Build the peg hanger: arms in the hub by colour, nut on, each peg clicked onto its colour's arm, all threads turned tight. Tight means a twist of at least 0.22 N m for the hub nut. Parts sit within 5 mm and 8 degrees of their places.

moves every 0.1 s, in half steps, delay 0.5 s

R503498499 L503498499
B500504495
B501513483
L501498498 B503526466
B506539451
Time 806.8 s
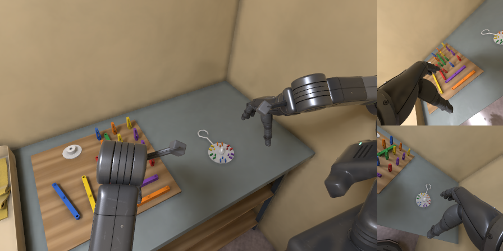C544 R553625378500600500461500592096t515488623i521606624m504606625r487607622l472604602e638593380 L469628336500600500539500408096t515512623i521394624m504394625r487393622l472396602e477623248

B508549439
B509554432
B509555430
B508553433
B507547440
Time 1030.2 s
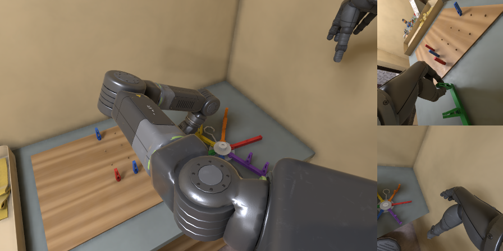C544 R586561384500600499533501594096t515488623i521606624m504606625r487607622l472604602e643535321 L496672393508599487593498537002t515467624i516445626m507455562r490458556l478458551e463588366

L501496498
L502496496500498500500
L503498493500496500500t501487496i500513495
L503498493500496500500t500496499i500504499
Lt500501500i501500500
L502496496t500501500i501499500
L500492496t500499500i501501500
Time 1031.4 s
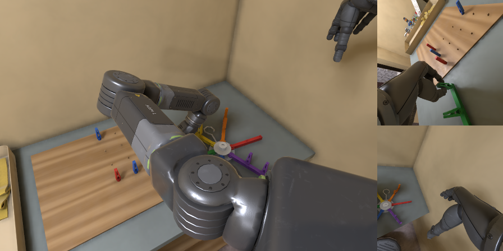C544 R586561384500600499533501594096t515488623i521606624m504606625r487607622l472604602e644535321 L496672392508599486592498539005t515469624i518443626m507455562r490458556l478458551e463588366

L372486537514494509500t499500500i498497500m500501507r500500504l500501504
L351494544517492510500t500497500m499500505r500501503l500500503
L344496548519492511500r500500502l500500502e457498455
L343498547519492511500e465498461
L343496547519492511500m500500501r500500502e474500470
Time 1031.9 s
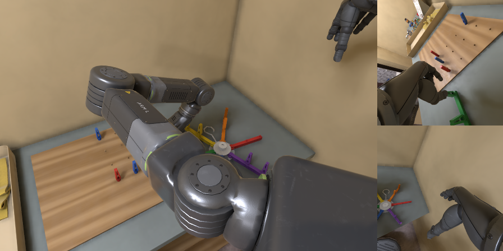C544 R586561384500600499533501594096t515488623i521606624m504606625r487607622l472604602e644534321 L488662395507599490591498541019t515478624i517432625m507456567r490458559l478459553e458583362

L345498546518492513500r500500502l501500501e485506480
L347496547518492513500e494508490
L360498542516492512500e503508504
L384500535514494509500l500501501e509508513
L422506525510496507500
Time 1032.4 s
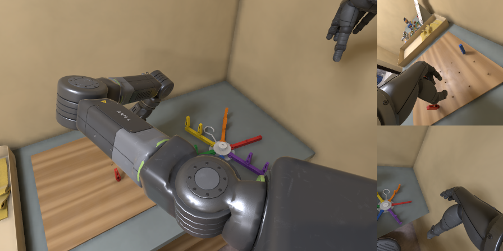C544 R586561384500600499533501595096t515488623i521606624m504606625r487607622l472604602e644535321 L451661406500600503589499546017t515476624i516430625m506457573r490459564l478460558e446583351

L457514515506498505500
L484516506
L497512501
L503506499
hold
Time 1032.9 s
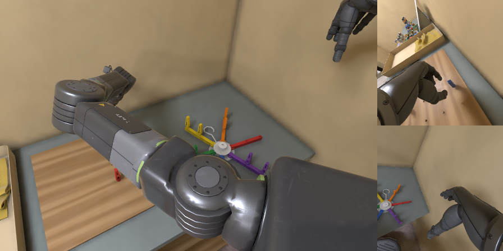C544 R586561384500600499533501594096t515488623i521606624m504606625r487607622l472604602e644535321 L418662417491599515585500552017t515476624i516430625m506457574r490459565l479461559e445584349

hold
L502496496
hold
L502498496
L504504497
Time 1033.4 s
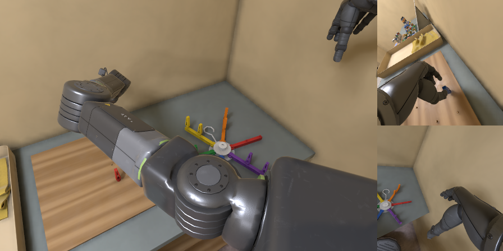C544 R586561384500600499533501594096t515488623i521606624m504606625r487607622l472604602e644535321 L414665418490598516585500553017t515476624i516430625m506457574r490459565l479461560e447586352

L504514497
L504528497
L502536496t500496500i500505500
L501534498
L501524498i500505500
Lt500497500i500505500
L502502496t500497500i500505500
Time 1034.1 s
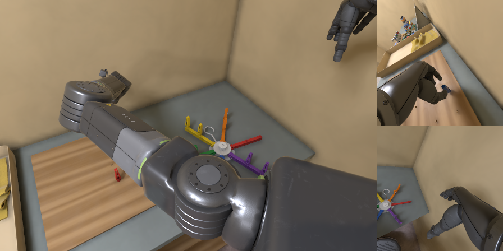C544 R586561384500600499533501594096t515488623i521606624m504606625r487607622l472604602e644535321 L414667418490598517585500553017t515476624i516430625m506457574r490459565l479461560e447586352

Lt500497500i500505500
Lt499497500i500506500
Lt499497500i500506500
Lt500497500i501506500
Lt501500500i500503499
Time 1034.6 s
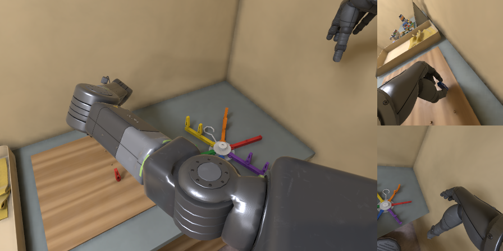C544 R586561384500600499533501594096t515488623i521606624m504606625r487607622l472604602e644535321 L414674419490598516585500553009t515471624i516436626m506457574r490459565l479461560e450590354

Lt501496499i501506498m500500499l500500499
L504496497t501491497i501509496m500500497r500500497l501500498
L504488497t501487496i502510496l501500497
L504476497m500500497r500500497
L504448497i502511497m500500497r500500497l501499497
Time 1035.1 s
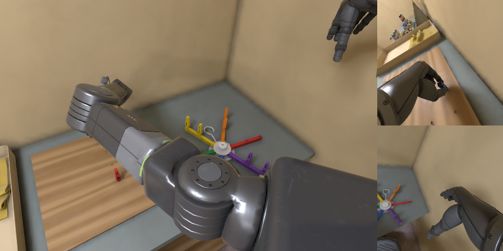C544 R586561384500600499533501594096t515488623i521606624m504606625r487607622l472604602e644535321 L414674418490598517585500553003t515468624i516443626m506457574r490459565l479461560e450590354

L512424499502502501500t501489497i502511496m500500497
L527406499m500500497r500500497l500500498
L548410501500504500500m500500497r500500497l500500498
L572432501500506500500e491476491
L590460501500510500500m500500497r500499497l500499498e500484500
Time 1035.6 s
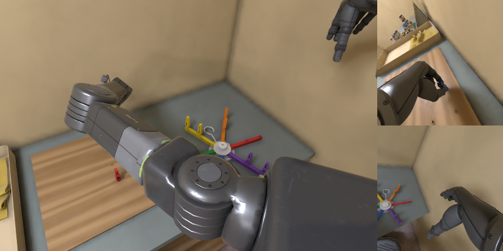C544 R586561384500600499533501594096t515488623i521606624m504606625r487607622l472604602e644535321 L414671419489598516585500553002t515467624i516444625m506457571r490459562l479461557e449589354

L602482500500514500500e506490505
L608494496500520500500e510494507
L611498491500528500500m500499498r499499499l500499499
L614498483500534500500
L618496474500542500500
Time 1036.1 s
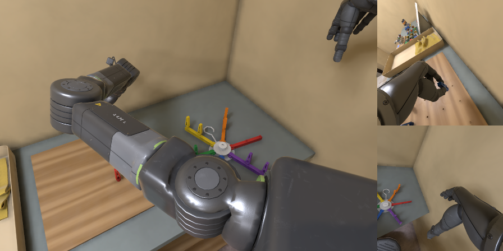C544 R586561384500600499533501595096t515488623i521606624m504606625r487607622l472604602e644535321 L425653419490598518587500550002t515467624i517444625m506456566r490459558l479460553e444583349

L624498468500552500500
L628498459500562500500
Re495500502 L631498452500572500500e496496494
L639498444500584500500e494494493
L645498438500592500500e495496496
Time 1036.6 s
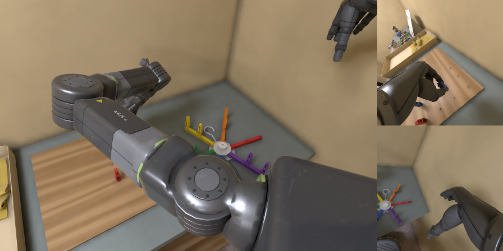C544 R586561384500600499533501594096t515488623i521606624m504606625r487607622l472604602e644535321 L448652418493598519594500533002t515467624i517444625m506456563r490458556l478459551e445581350

L648498431501600498500e497504496
L651496425501608498500e499504497
L655498421501616498500t503489497r500499499l500499499e500502500
L654502418500618500500e508502511
L643514424501610498500e514512518
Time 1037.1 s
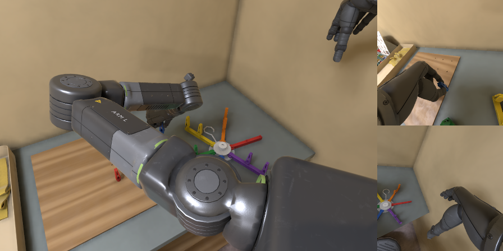C544 R586561384500600499533501594096t515488623i521606624m504606625r487607622l472604602e644535321 L483652407504598520596501472002t515467624i517444625m506455563r490458556l478459551e444580349

Re497502501 L621530436501594498500e518520522
L587552453499568497500
L554564470499544497500
L524560487500520500500
L508544497
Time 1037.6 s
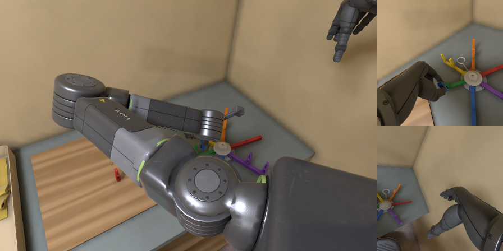C544 R586561384500600499533501594096t515488623i521606624m504606625r487607622l472604602e644535321 L520652389519598509537502407002t516467624i517445625m506455563r490457555l478458551e445581350

L502524501
hold
hold
hold
hold
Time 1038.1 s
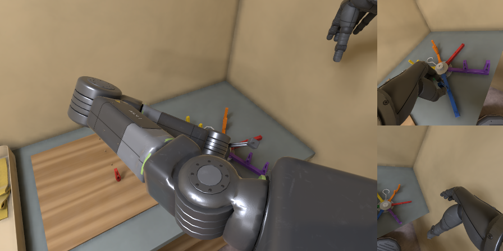C544 R586561384500600499533501594096t515488623i521606624m504606625r487607622l472604602e644535321 L535665380522598500494502400002t516467624i517445625m506455563r490457555l478458551e451586356

hold
L499500497497500501500
L498500499496502503500
L500504500
L501508498
L502512496499500502500
L501512498
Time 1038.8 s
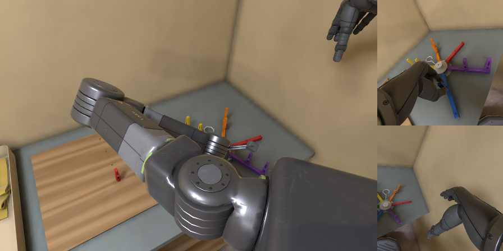C544 R586561384500600499533501594096t515488623i521606624m504606625r487607622l472604602e644535321 L535667380522598500495501400002t516467624i517445625m506455563r490457555l478458551e452588357

L501512498
L499512497e494512495
L499512497e493518492
L497512496e494512495
hold
